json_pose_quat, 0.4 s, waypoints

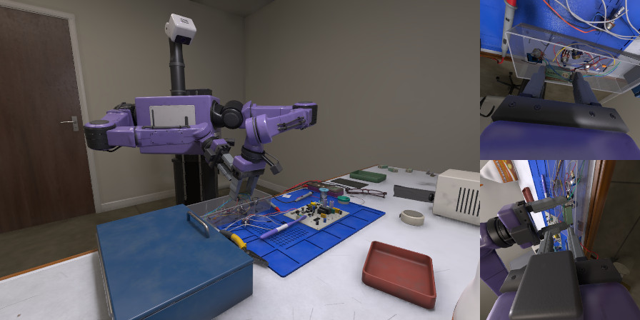R 307 287 114, 49 65 -58, -34 -46 -82, 30. L 356 321 62, -18 -27 -95, 76 -65 5, 54. Camera 1009 419 294, -97 -15 -19, -15 99 -1
{"right": {"position": [0.307, 0.287, 0.114], "rotation": [0.436, -0.843, 0.279, -0.146], "gripper": 0.030}, "left": {"position": [0.356, 0.321, 0.062], "rotation": [0.089, 0.898, 0.407, -0.140], "gripper": 0.054}}

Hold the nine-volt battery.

{"right": {"position": [0.319, 0.308, 0.097], "rotation": [0.433, -0.837, 0.295, -0.155]}, "left": {"position": [0.356, 0.336, 0.074], "rotation": [0.153, 0.860, 0.420, -0.248], "gripper": 0.049}}
